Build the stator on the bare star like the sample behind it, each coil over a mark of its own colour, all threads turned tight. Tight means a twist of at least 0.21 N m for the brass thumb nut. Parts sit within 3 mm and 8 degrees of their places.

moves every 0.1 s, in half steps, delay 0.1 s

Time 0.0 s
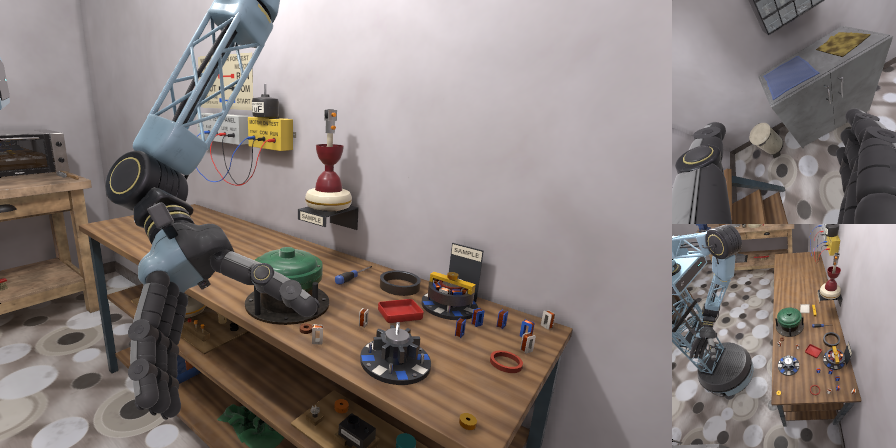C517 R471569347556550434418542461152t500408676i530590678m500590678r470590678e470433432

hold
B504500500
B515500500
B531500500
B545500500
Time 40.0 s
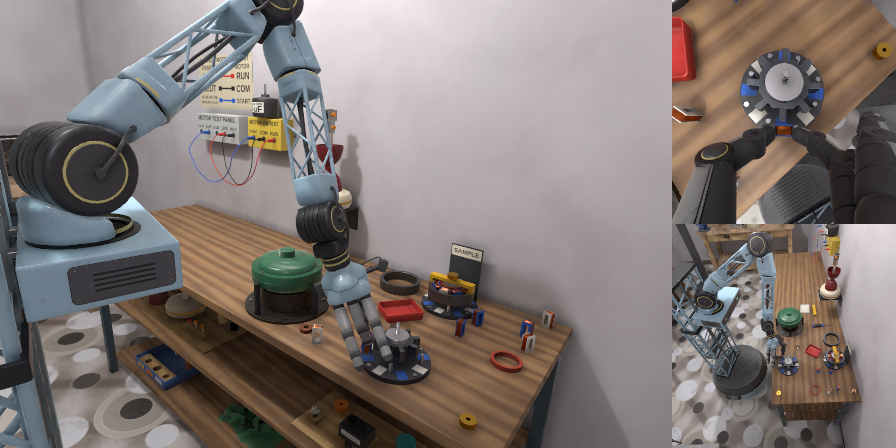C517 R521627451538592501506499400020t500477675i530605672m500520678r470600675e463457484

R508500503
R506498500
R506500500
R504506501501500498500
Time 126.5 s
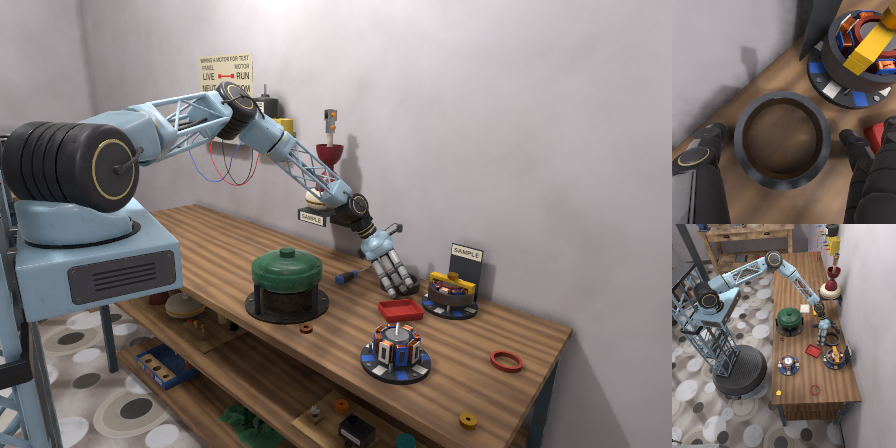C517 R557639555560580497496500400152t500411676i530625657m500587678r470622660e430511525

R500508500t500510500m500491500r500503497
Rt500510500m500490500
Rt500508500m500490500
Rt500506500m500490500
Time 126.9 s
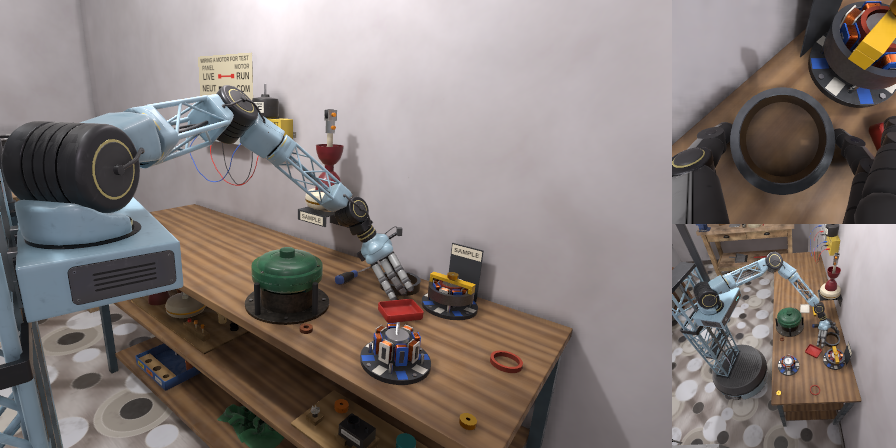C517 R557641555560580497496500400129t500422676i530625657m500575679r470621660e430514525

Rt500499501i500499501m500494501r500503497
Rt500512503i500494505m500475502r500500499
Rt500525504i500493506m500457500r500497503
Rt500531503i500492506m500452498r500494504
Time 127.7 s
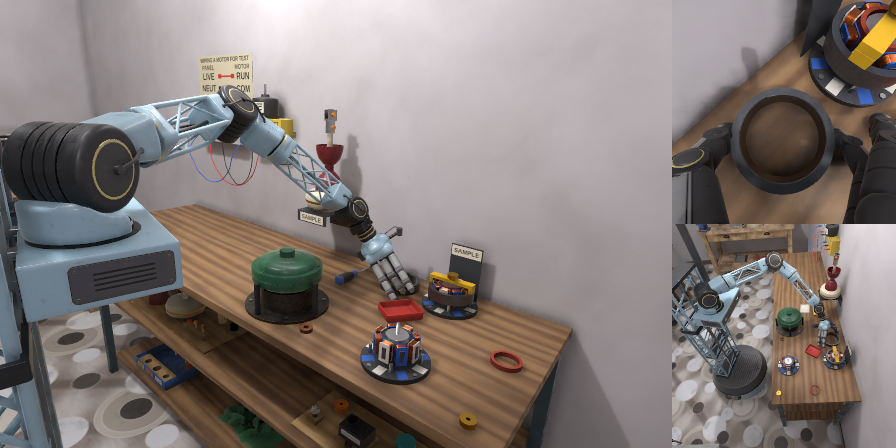C517 R557641555560580498496500400124t500424677i530612667m500572679r470611668e430513525

Ri500492505r500492505
Ri500492505r500492505
Ri500492505
R500496500
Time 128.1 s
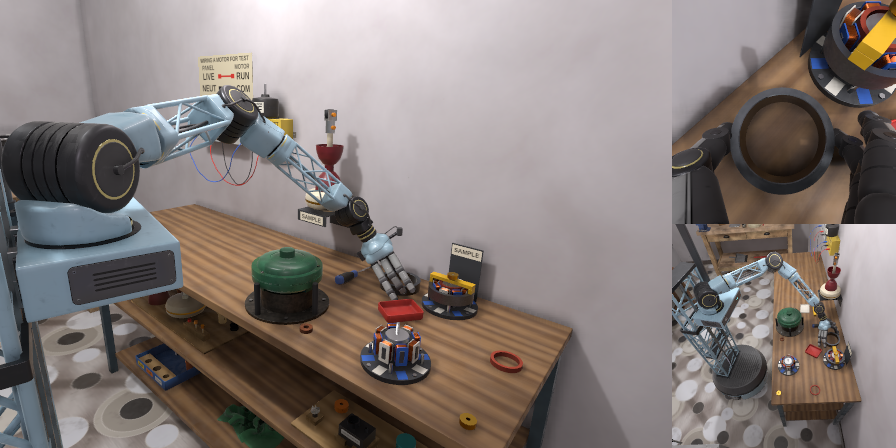C517 R557641555559580497496500400124t500424677i530603672m500571679r470608670e430514525

R500484500
R499466497
R498432489503498499500i500500499
R495406477503496499500
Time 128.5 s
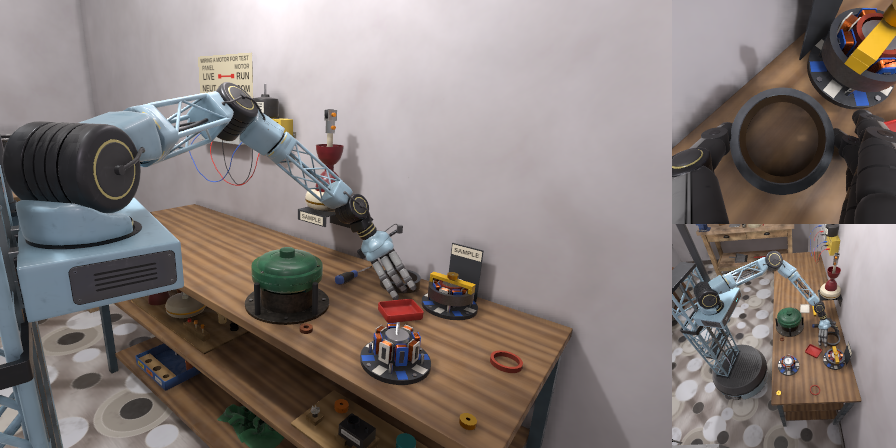C517 R557637555559580497496499400124t500424677i530598676m500571679r470602673e430512525

R490390461500494500500i500499500r500498501
R488400443500490500500i500497501
R486418425500488500500
R484436412500486500500
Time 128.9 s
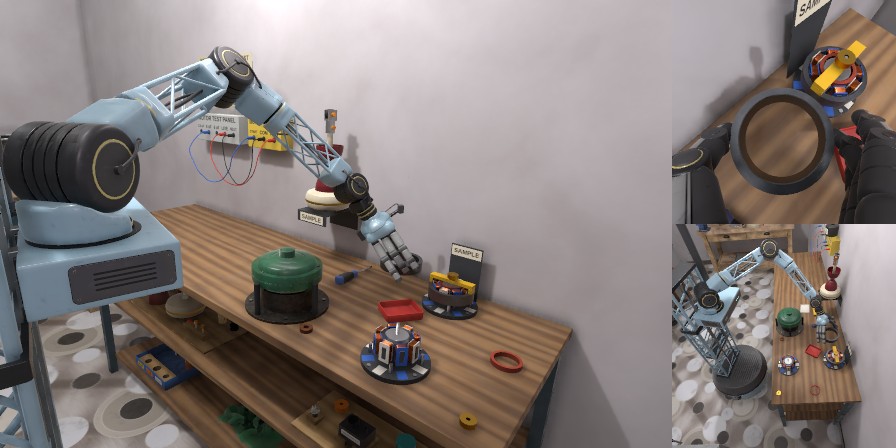C517 R555618546560580501502500400124t500424676i530596676m500571679r470600674e429491520

R480450404499484502500
R479460400499482502500
R481470396499482502500
R481478394501482503500
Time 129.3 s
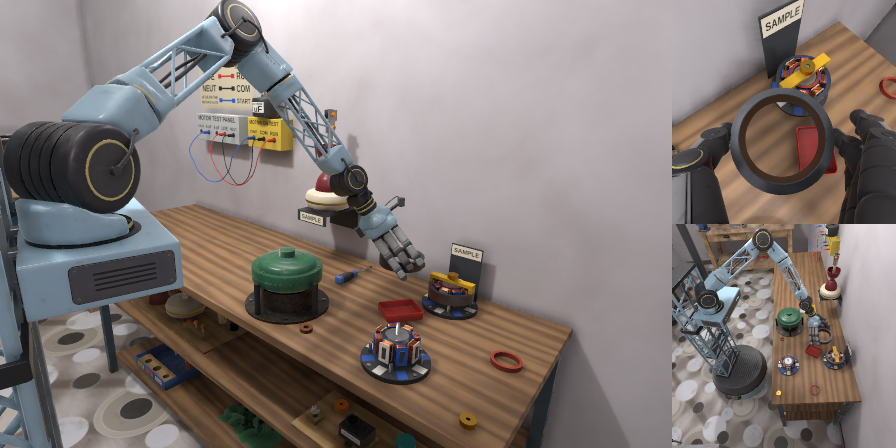C517 R552610529560580507512500401124t500424676i530595676m500571679r470600674e437467506

R479482394501482503500e569426405
R479486394502482501500e565438408
R477492395499482502500e566450406
R479494395499482502500e567456403
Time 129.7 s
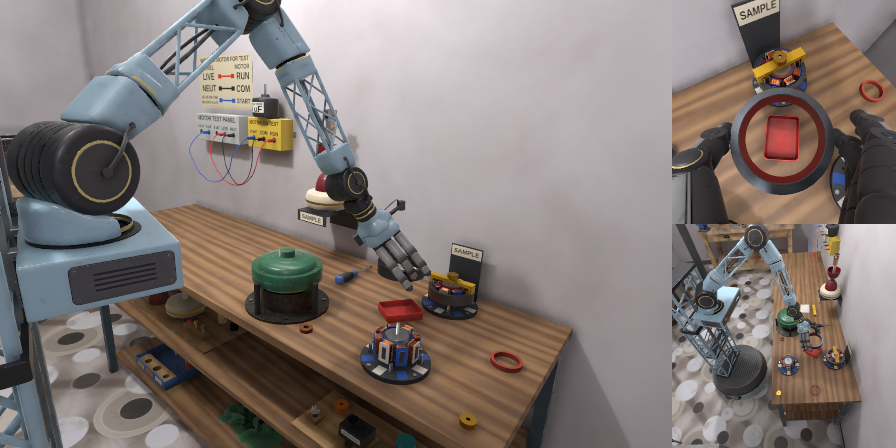C517 R548607506558580516527500404124t500424676i530595676m500571679r470600674e450452488

R482498392499482502500
R480498392501482503500
R480502392501482503500
R482504392502482501500e558488412
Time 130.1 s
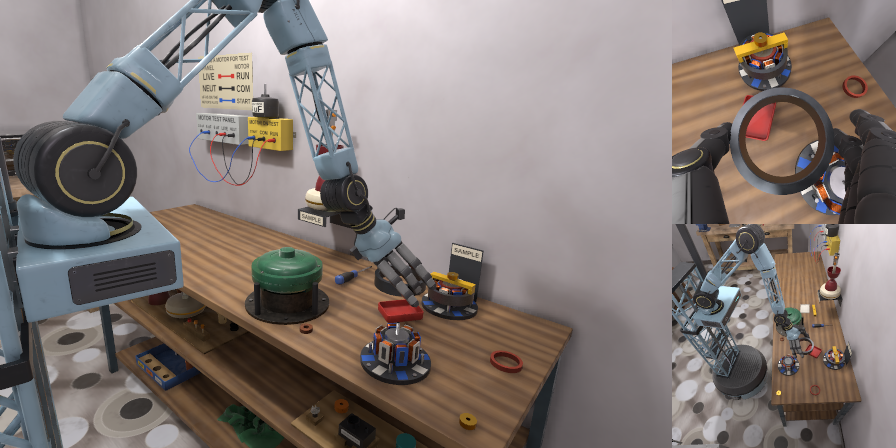C517 R544607484555580523539500408124t500424676i530595676m500571679r470600674e463444470

R482508392502482501500e555498420
R481514396499482502500
R480526398499482502500
R483536407501484503500
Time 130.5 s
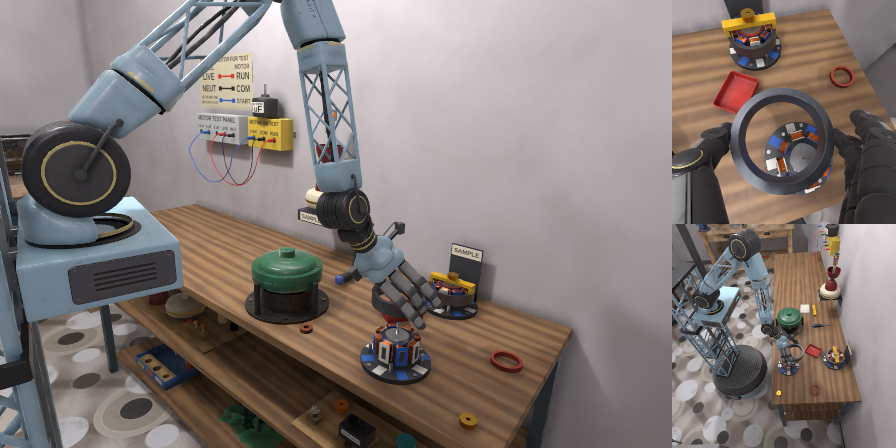C517 R541610466552580530550500413124t500424676i530595676m500571679r470600674e475443453

R487540434502488501500
R494536462500494500500
R496520486
R497504497
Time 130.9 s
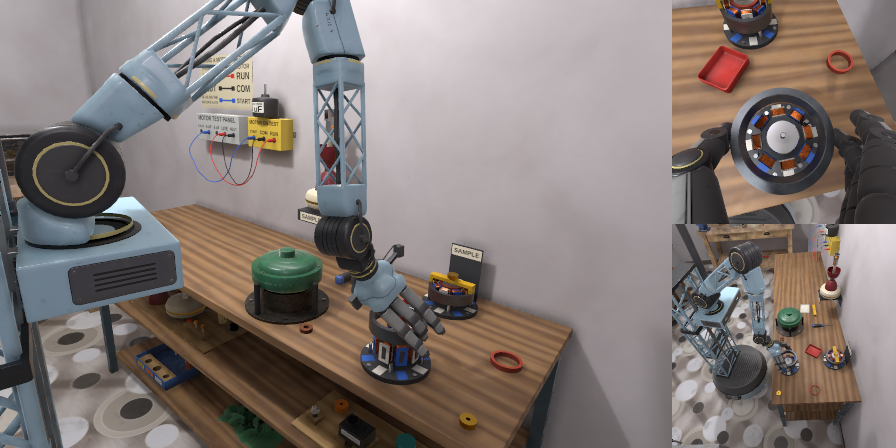C517 R539619451549580534558500418124t500424676i530595676m500571679r470600674e487450445

hold
hold
hold
hold
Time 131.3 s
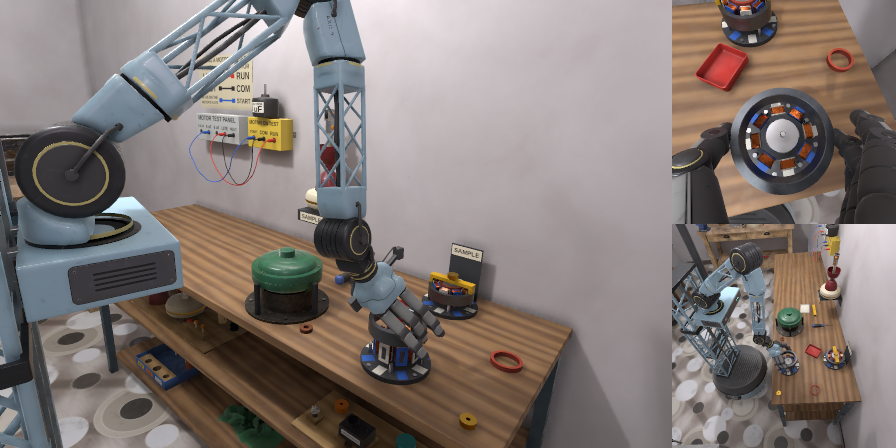C517 R538619451549580534557500418124t500424676i530595676m500571679r470600674e487451445

hold
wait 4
R499500502
R501504504498500499500
R501510504
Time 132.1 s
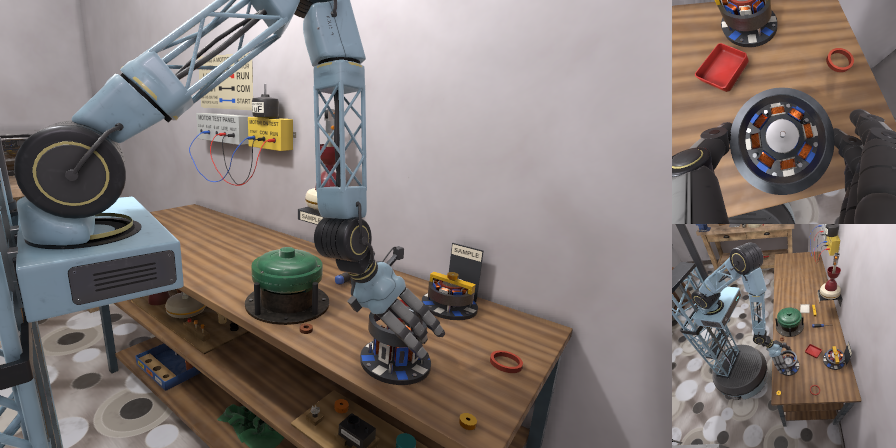C517 R538619451549580534557500418124t500424676i530595676m500571679r470600674e487451445

R499512502498500499500e505520516
R499518497
R499522497
R498524499
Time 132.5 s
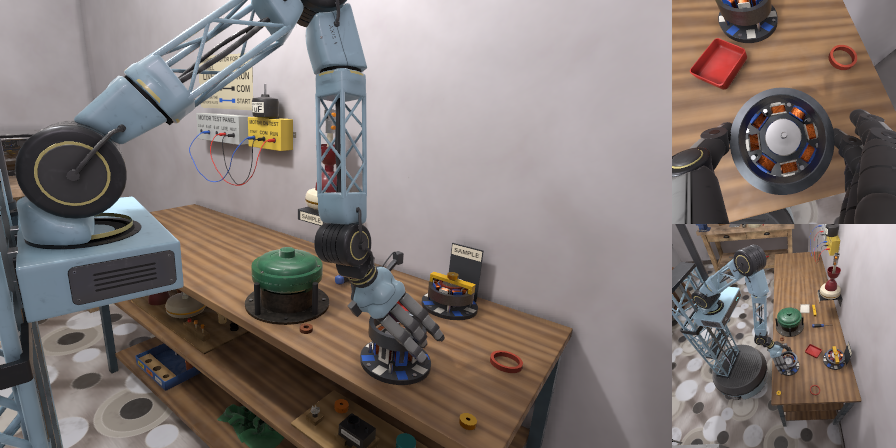C517 R539623452549581533557499418124t500424676i530595676m500571679r470600674e489455448

R498524499
R498522499
R500518500
R500512500
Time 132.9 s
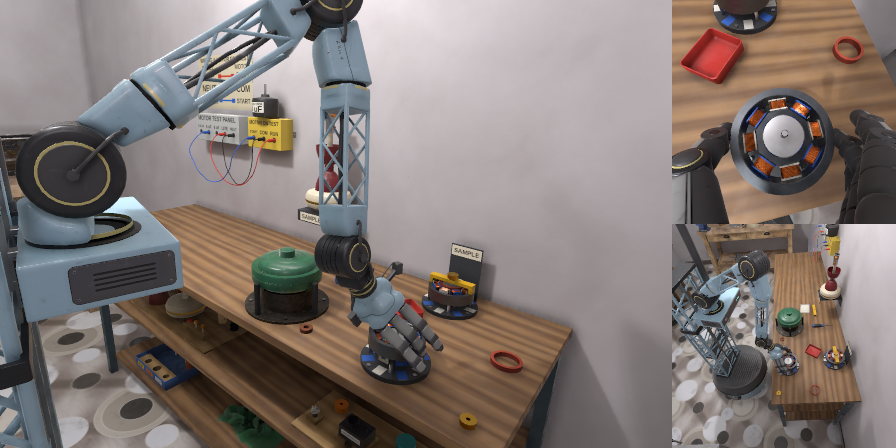C517 R539629452549581533557498418124t500424676i530595676m500571679r470600674e493460450

R498506499
R500500500
hold
hold
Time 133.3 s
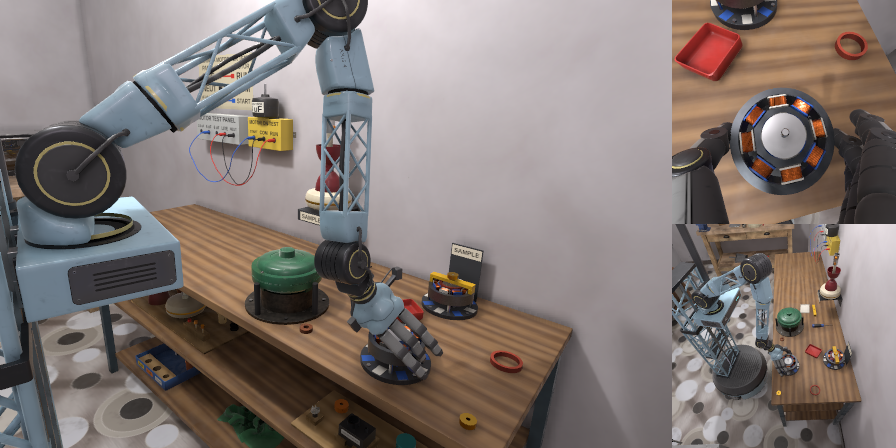C517 R539632452549581533557499418124t500424676i530595676m500571679r470600674e494463451

R500500500t500524502m500461499r500499500
R500498500t500508501m500487501
Rt500499500m500500501r500501500
Rm500500501
Rm500499500
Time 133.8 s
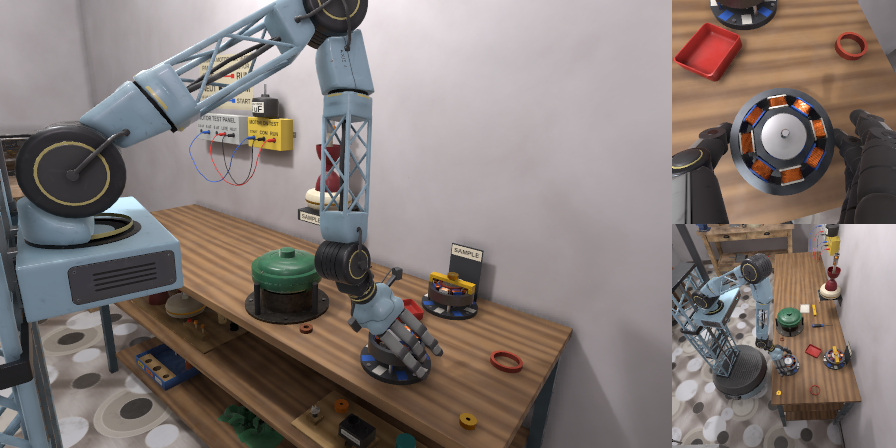C517 R539632452549581533557498418127t500423676i530595676m500573678r470600674e494463451

Rt500500501m500499500r500499500
Rt500498501m500501500
Rt500493500i500509496m500508500r500507496
Rt500491500i500517491m500511500r500515491
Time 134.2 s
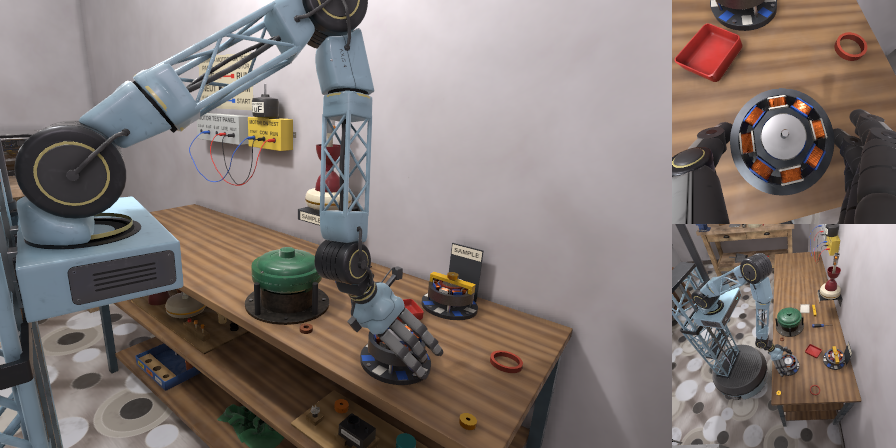C517 R539632452549581533557499418132t500420677i530595676m500575679r470600674e494463451

Rt500494500i500517490m500507500r500518487
Rt500499500i500516489r500515489
R500496500i500514490m500499500r500510491
R500482500i500510492r500506495e487482502
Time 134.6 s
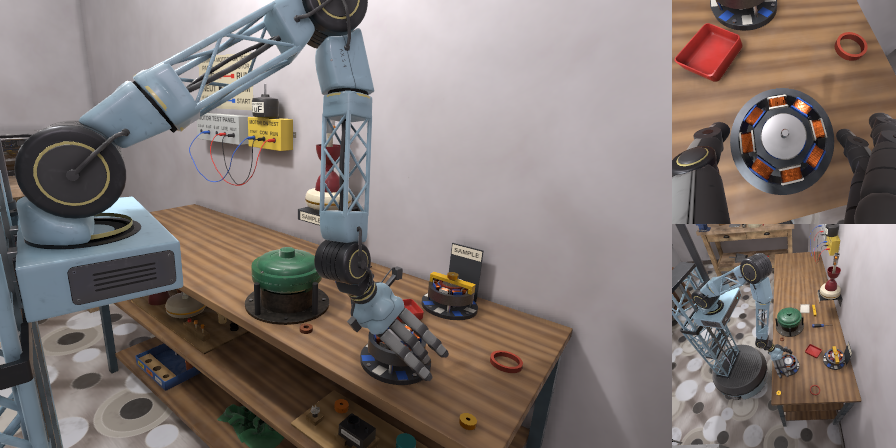C517 R539632452549581533557499418147t500414676i530616664m500584678r470620661e494463451

R502466501i500506495r500503497
R521456501499504502500t500500499
R544458500497508503500
R567472502496510505500t500504500m500496500
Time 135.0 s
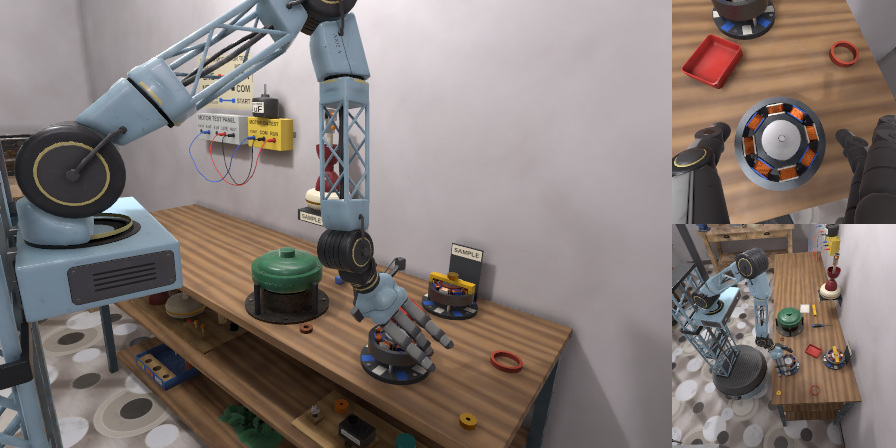C517 R541625452549581532556499417145t500414676i530621660m500583679r470621660e491457449

R577486503496512507500t500507500i500503497m500493500
R582494501496514507500t500510500m500490500e507498479
R582496501497516508500t500510499m500490499e511504480
R582498501497516508500t500508499m500490499
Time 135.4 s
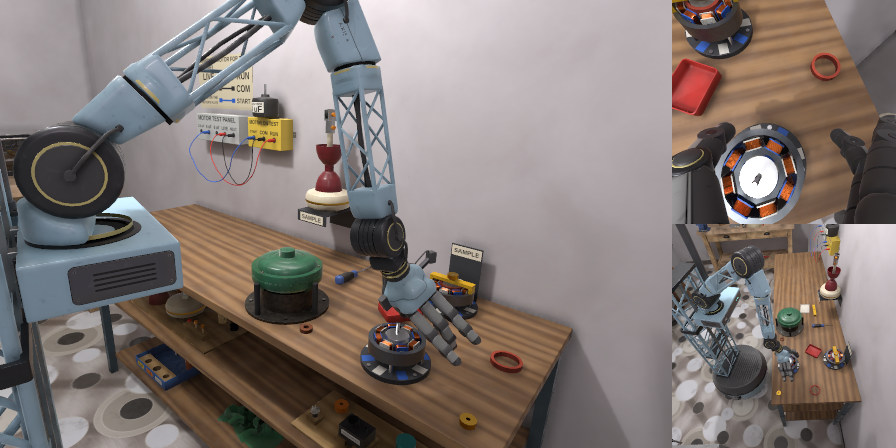C517 R557622452548584525548499412128t500423676i530621660m500574679r470621660e490454444

R583500503496514507500t500506500m500490500
R582506501496514507500t500506500m500490500
R580512502498514506500t500507500m500489500
R580518502498514506500t500508500m500495500
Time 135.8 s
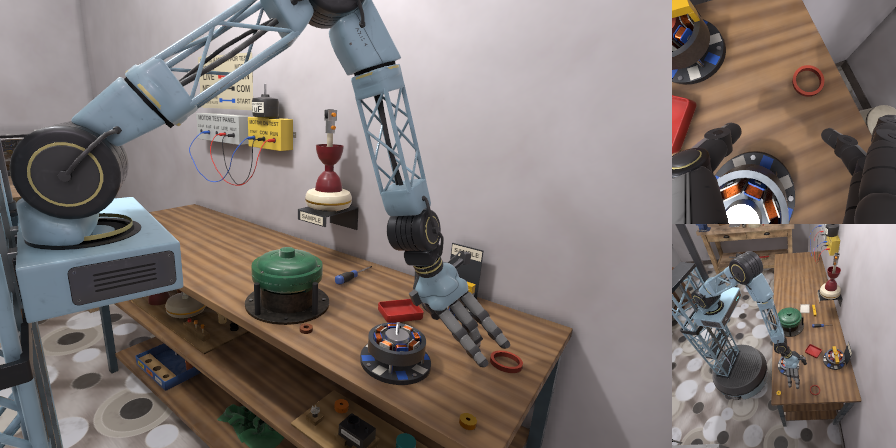C517 R574623452545587518539499408107t500430676i530621660m500561678r470621660e495456438

R578524501498514506500t500509500m500495500
R578530501498512506500t500509500
R573534502498512506500t500502500m500499500
R573536502500512506500t500504500i500502498m500487499r500502498
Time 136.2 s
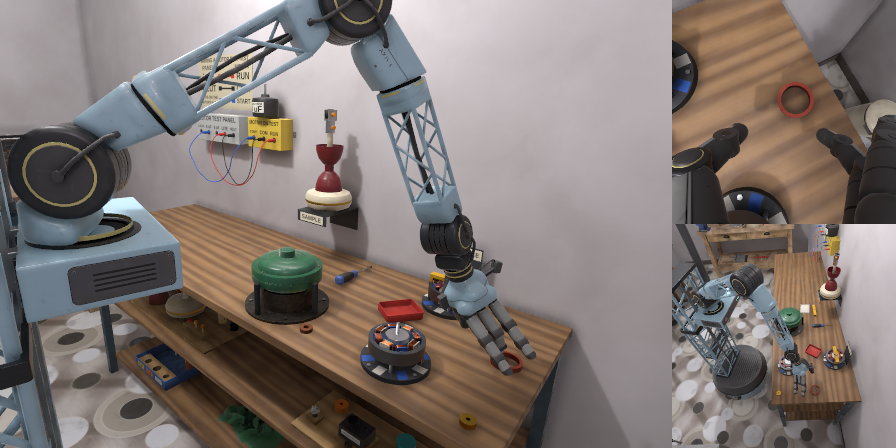C517 R590628452543589513530499405092t500440676i530621660m500555678r470621660e503465431

R569536503500512506500t500498500i500504496m500499500r500504496
R557532501499510504500t500502500i500504496m500501500r500504496
R540522501499506502500m500501500
R518510502t500505500i500505496m500502500r500505496
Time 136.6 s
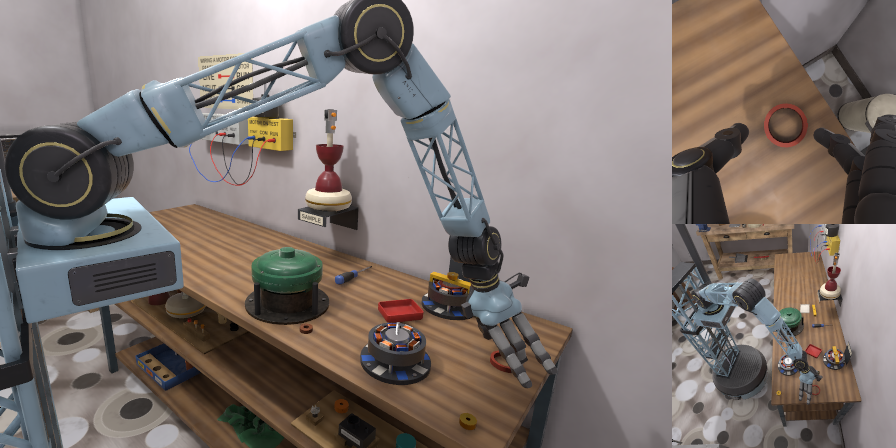C517 R603635452540591509522500403089t500440676i530620661m500552678r470620661e511477425

Rt500504500
hold
hold
hold
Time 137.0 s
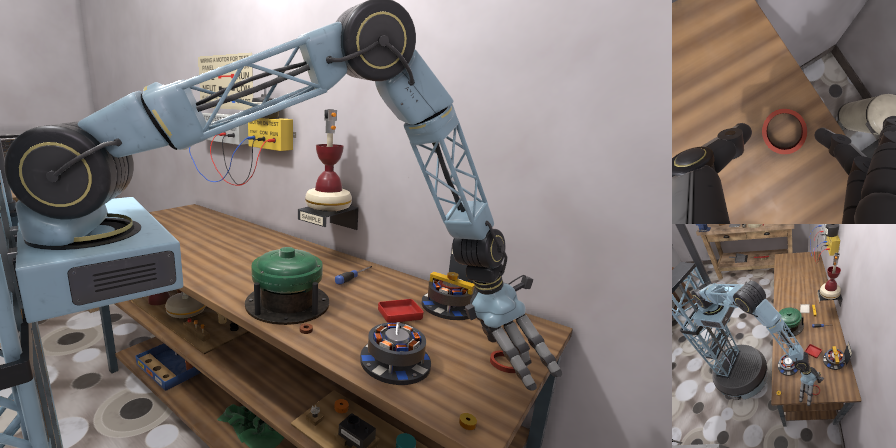C517 R604636452540591509522500402086t500444676i530624657m500553678r470625657e512480424

hold
R503508499
R503516499
R501526498
R500526500t500501500m500498500
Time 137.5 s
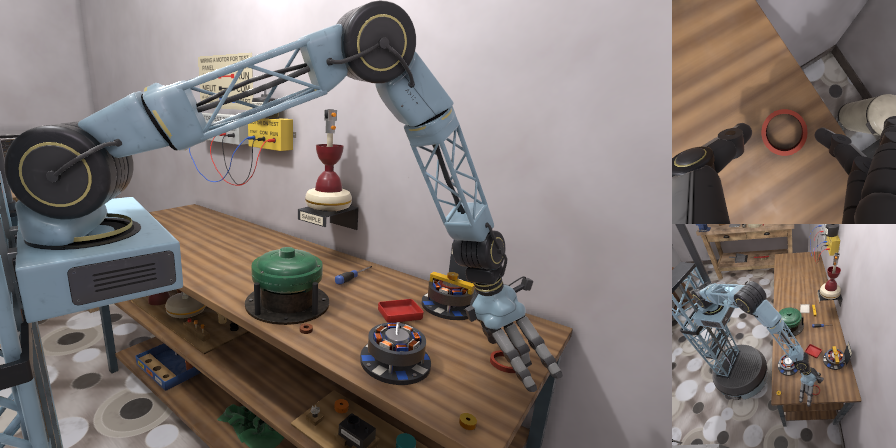C517 R604637452540591509522500402086t500444676i530625657m500553678r470625657e512481424

R498522499t500505500m500495500
R500512500t500508500m500491500
Rt500511500m500489500
R500508500t500501500m500497500r500499500
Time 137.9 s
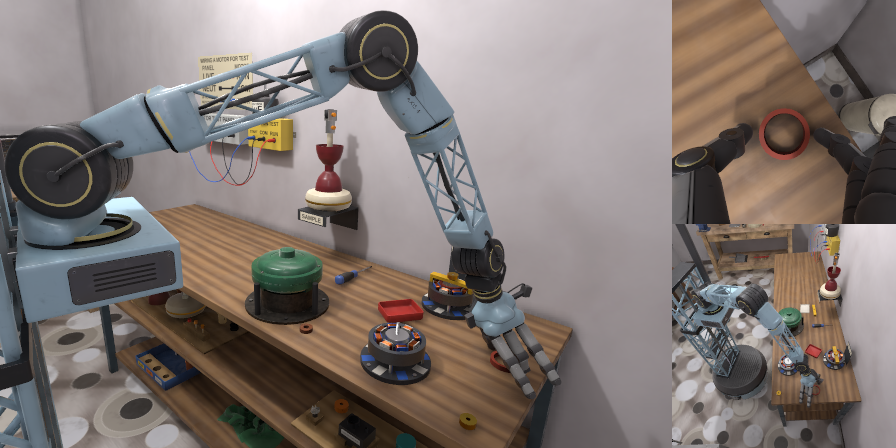C517 R604641452540591509522500402081t500446676i530625657m500550678r470625657e513484425

Rt500505500i500498502m500493500r500497502
Rt500508499i500493506m500489499r500493506
Rt500510499i500492506m500488499r500492506
Rt500510499i500492506m500489499r500492506
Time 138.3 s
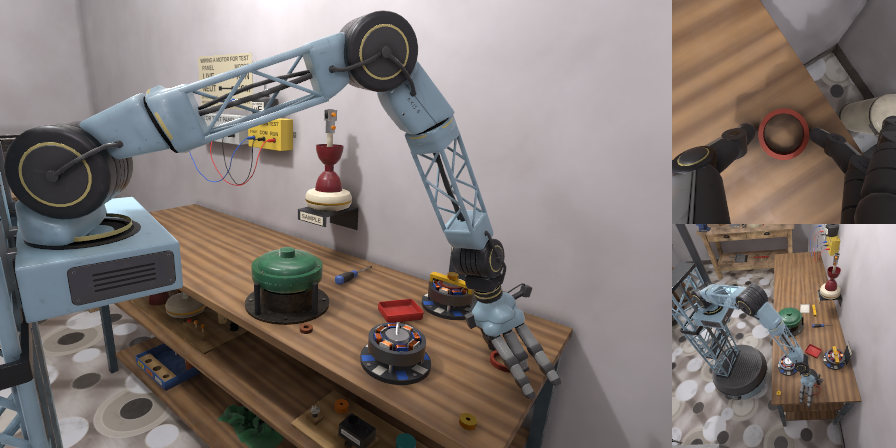C517 R604641452540591509522500402070t500450676i530623659m500543678r470622659e513484425

Rt500511499i500492506m500489499r500492506
R499506497i500492505r500492505
R494494498497502501500i500492505r500492505
R485478499497504501500i500492505r500492505
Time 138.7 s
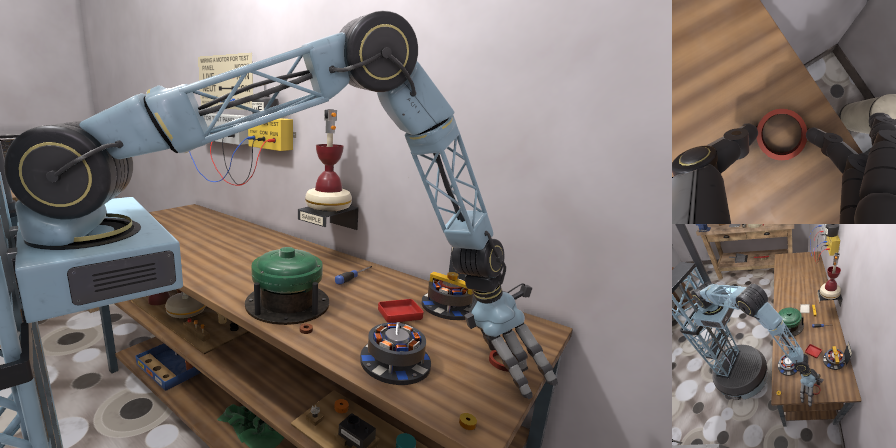C517 R604641452540591510522500402065t500452675i530612667m500541677r470611667e513484425

R464448500500510500500i500492505m500488498r500492504
R442424501500514500500i500492505r500492504
R430412499498516499500i500492504r500493504
R428416501498518499500
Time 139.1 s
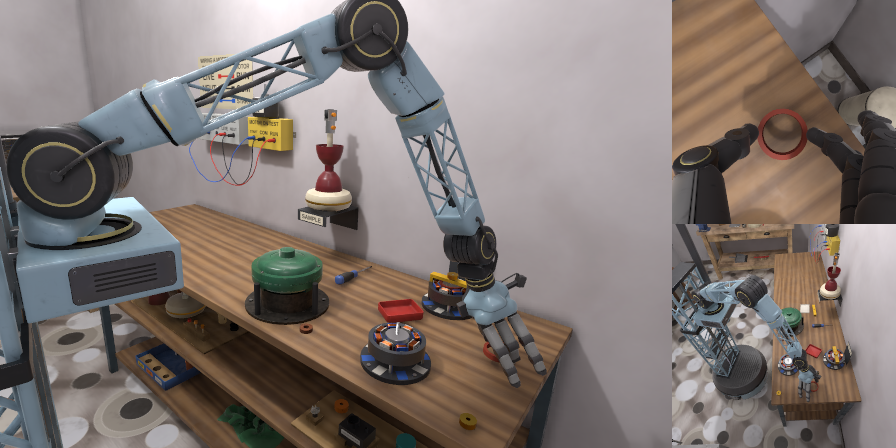C517 R598632452540591507516500401065t500453676i530602673m500541678r470601672e508473430

R423420501499518502500r500495503
R420426500499520502500i500497501
R411434499497522501500
R406448504497524501500
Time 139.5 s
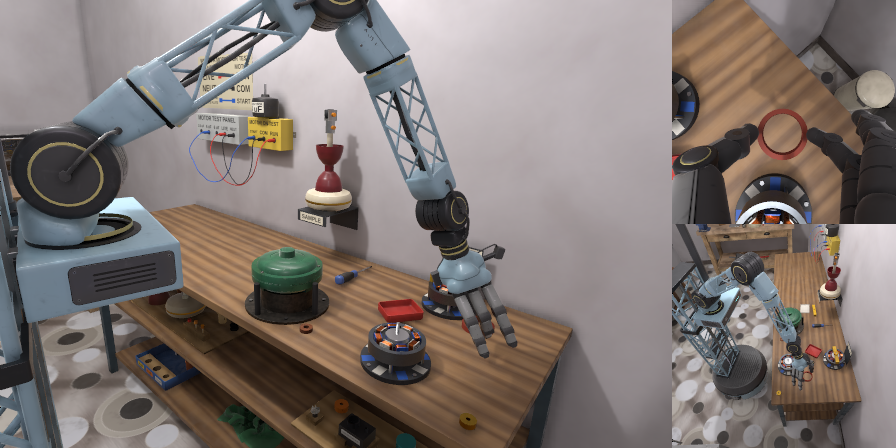C517 R585618452541591503506501400065t500453676i530596676m500541678r470596676e493456440

R404468503497524501500
R403488498497524501500
R403502498498522499500
R402506502498522499500
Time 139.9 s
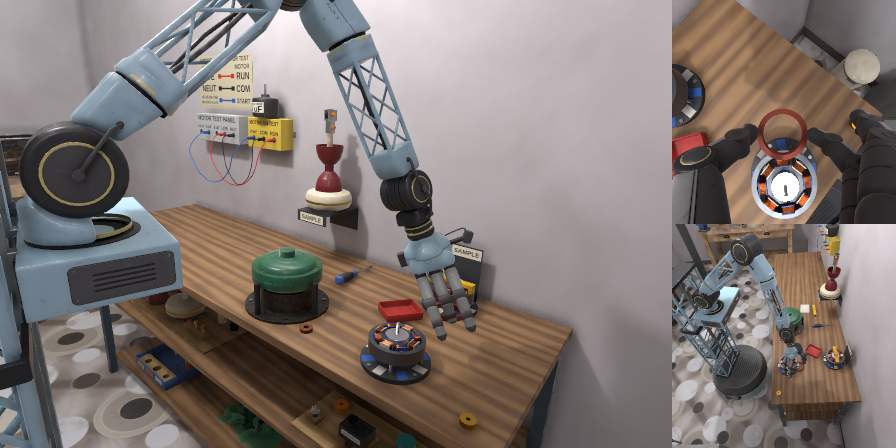C517 R566609452541591496490500401065t500453676i530594676m500541678r470595676e477446455

R404520503499524502500
R409542500499524502500
R429556499497518501500
R458554500
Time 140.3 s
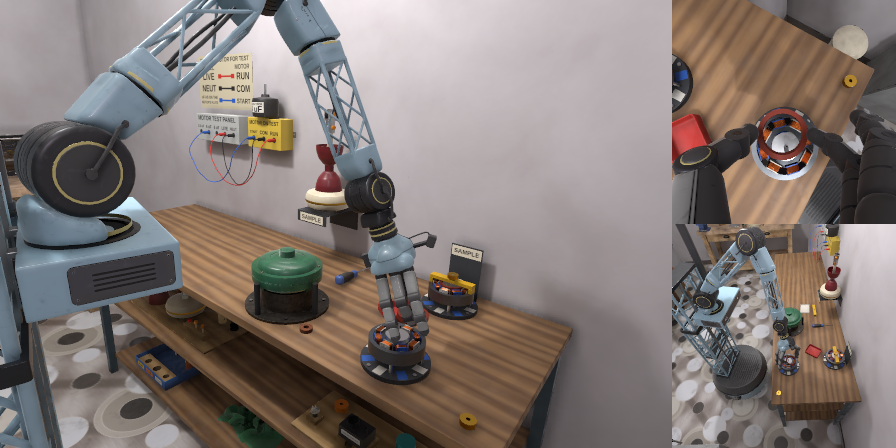C517 R544613452539591489472501404065t500453676i530594676m500541678r470595676e467447470

R485538501500504500500
R496520499
R500504500500500500500
hold
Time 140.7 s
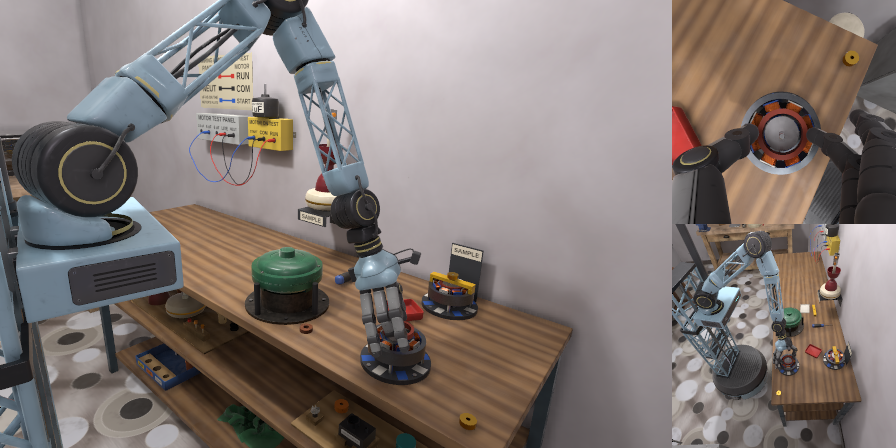C517 R539622452539591487468500405065t500453676i530594676m500541678r470595676e467453477

hold
hold
hold
hold
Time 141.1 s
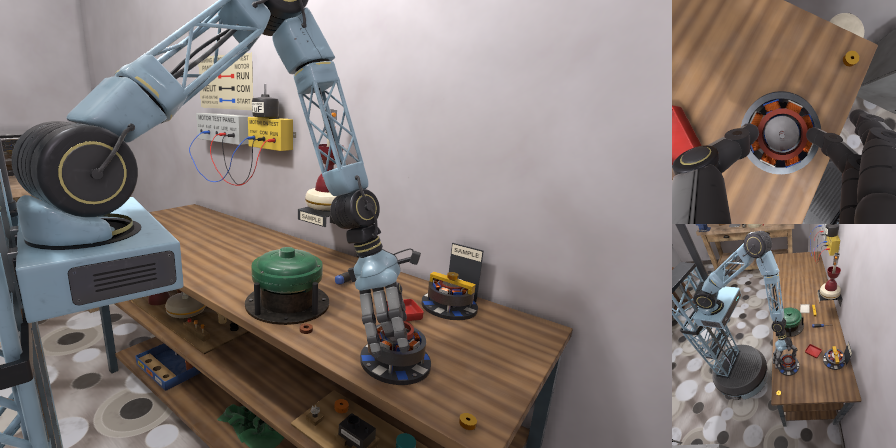C517 R538622453539591487468500405065t500453676i530594676m500541678r470595676e466453477

R500502500502500501500
R501502503
R502504501502500501500
R500506500
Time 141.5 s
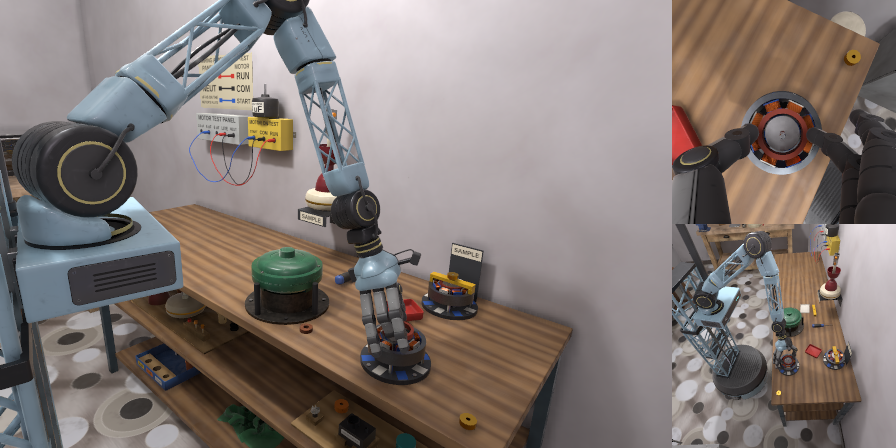C517 R539622453538592488468501405065t500453676i530594676m500541678r470595676e467453476

R500508500
R500508500t500506499m500490498
R500506500t500502500m500497500
R501504498t500499500m500501500
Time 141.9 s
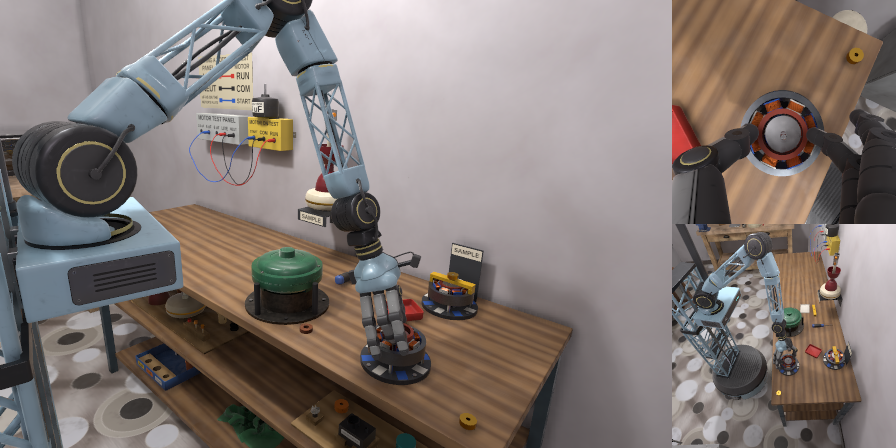C517 R539624453538592488468501405065t500453676i530594676m500541678r470595676e468454476

hold
Rt500499500
Rt500499500m500501500
R500500500t500497500m500503500
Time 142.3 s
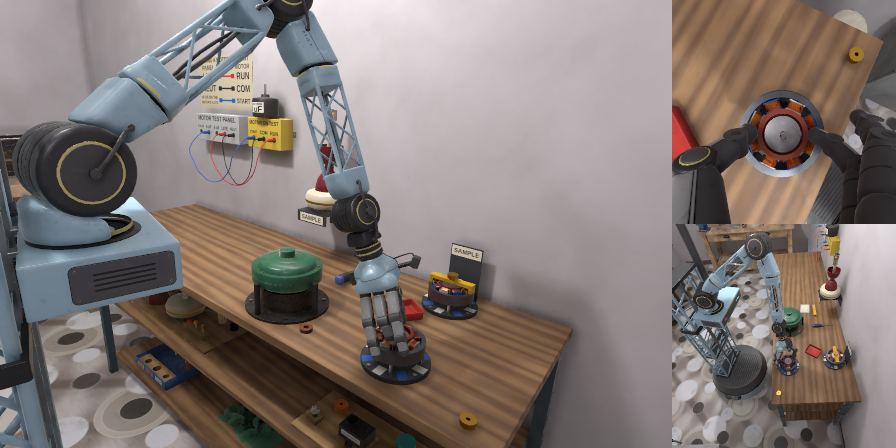C517 R539624453538592488468501405068t500452676i530594676m500543678r470595676e469455477

Rt500494500i500510495m500507500r500510495
Rt500487500i500530481m500502500r500529481
Rt500492501i500523486m500495500r500523486
Rt500499501i500505497m500489499r500505497
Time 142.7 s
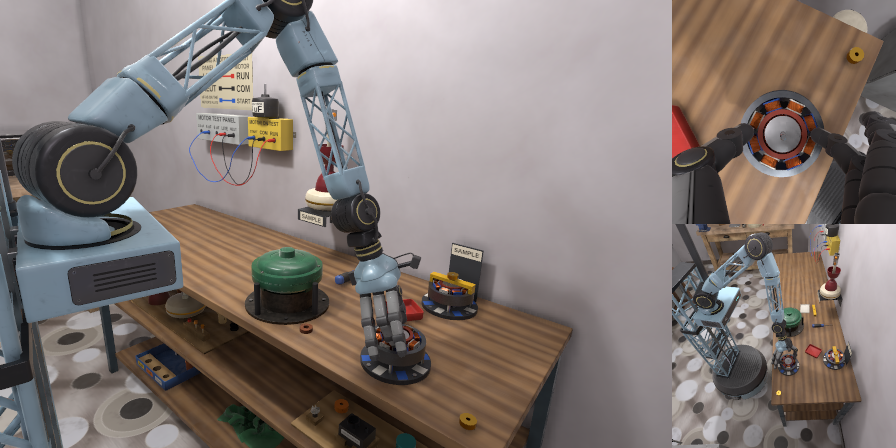C517 R539624453538592488468501405080t500444676i530614666m500547678r470613666e469455477

Rt500493500i500507494m500504500r500508494
Rt500497499
R499488502t500501499
R497468508500498500500t500506499m500506500
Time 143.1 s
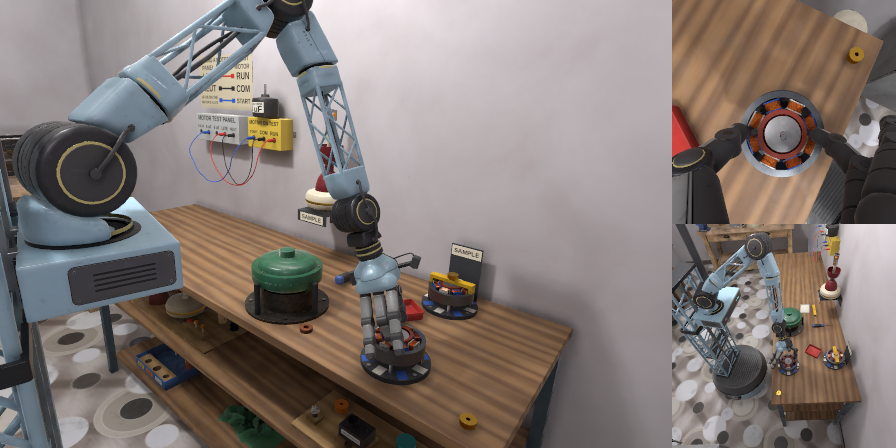C517 R539624453538592488468501405084t500439676i530622660m500546678r470623659e469455477

R488454530501492498500t500502500m500508500
R472458562499486496500t500497500m500510500
R461464588498480495500t500492500m500511500
R457468600498476495500t500490500m500511500
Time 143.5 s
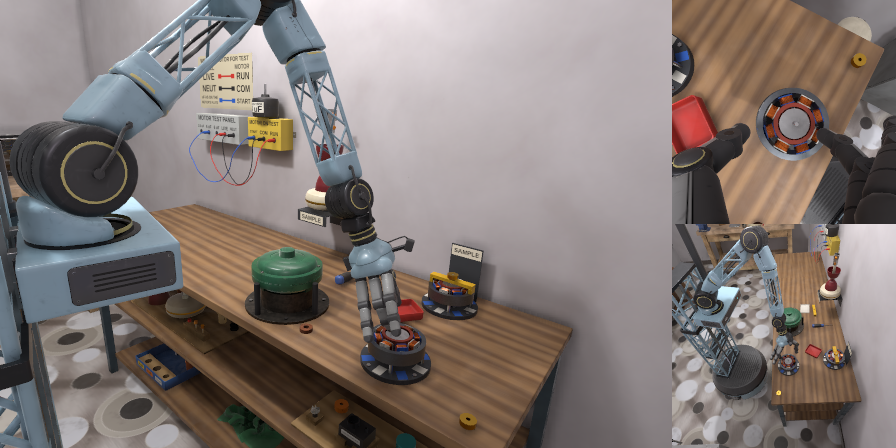C517 R536617459540591490473502404091t500442676i530624657m500556678r470623659e461449477

R459468596498476493500t500488500m500511500
R459470594500478494500t500488500m500511500
R459472596500478494500t500488500m500511500
R459472596500476494500t500488500m500511500
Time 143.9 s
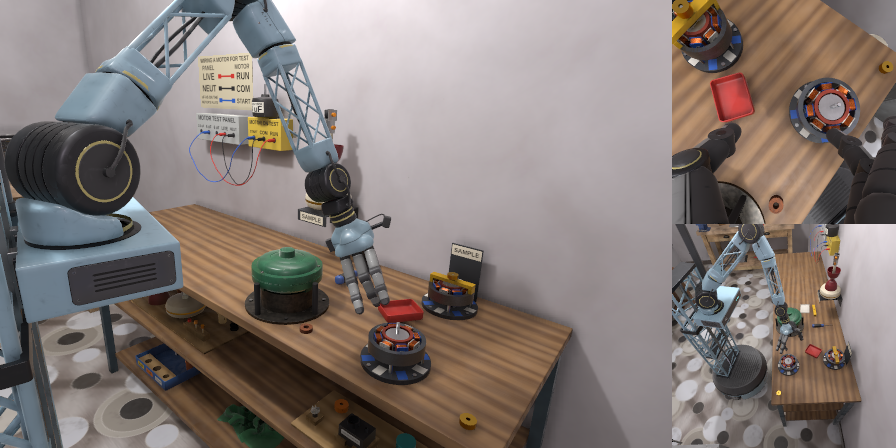C517 R527609481545589497491501400120t500428676i530624657m500571678r470623659e444446486

R459474594500476494500t500490500m500511500
R458476598500476494500t500491500m500508500
R458480598500476494500
R458482598500476494500
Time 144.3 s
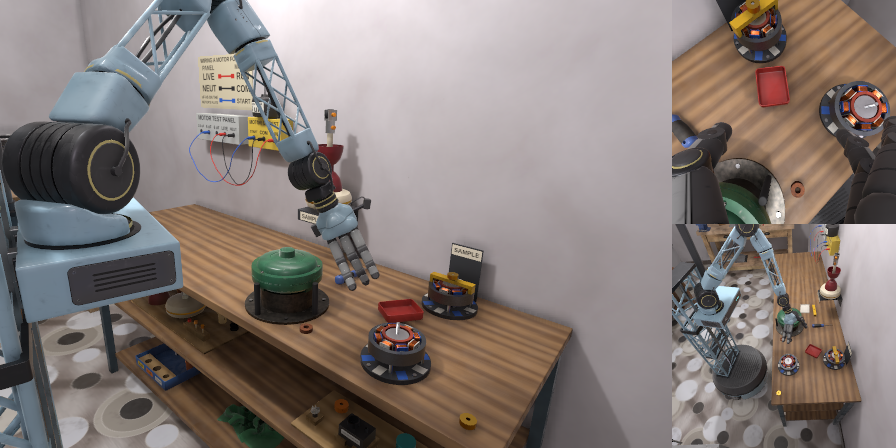C517 R518604501549587505508501400146t500415676i530624657m500584678r470623659e428444491

R460484598500476494500e430508525
R460488598502476494500
R458492598502476494500
R458494598502476494500
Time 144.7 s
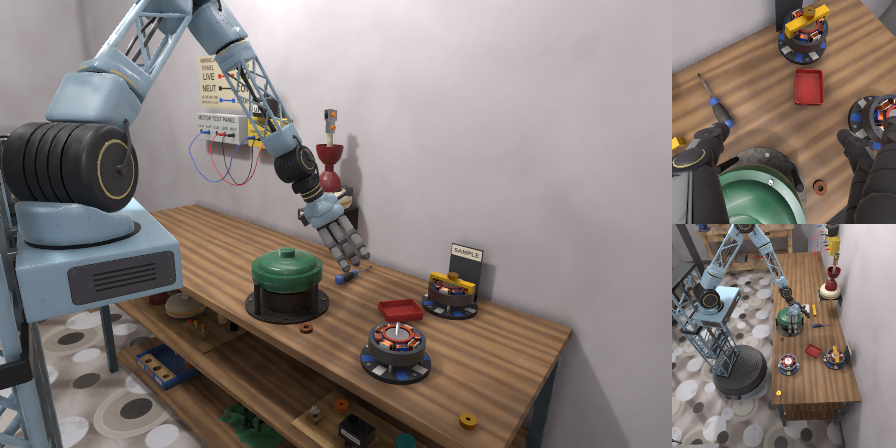C517 R509601522551585513524501403148t500413676i530624657m500585678r470623659e415445495

R458498598503476492500
R459500600504476493500
R459502600504476495500
R460502598504476495500
